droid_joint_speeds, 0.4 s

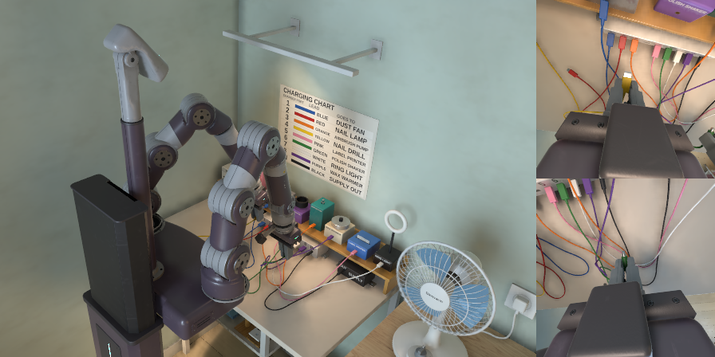R joints -6 8 19 134 -1 6 7, 353 -158 125, 22 2 -98, 0 -100 -2, 9. L joints -24 24 10 116 -24 17 48, 433 53 126, 26 2 -97, 3 -100 -1, 15. Torso joints 662. Base. Camera -642 -956 1154, 64 57 -51, 69 -73 4

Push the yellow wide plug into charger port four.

[0.00, -0.01, 0.02, 0.00, 0.00, -0.01, 0.00, 1.00, -0.05, 0.60, -0.02, -0.45, -0.22, -0.12, 0.23, 1.00, 0.002, 0.000, 0.000, 0.000]
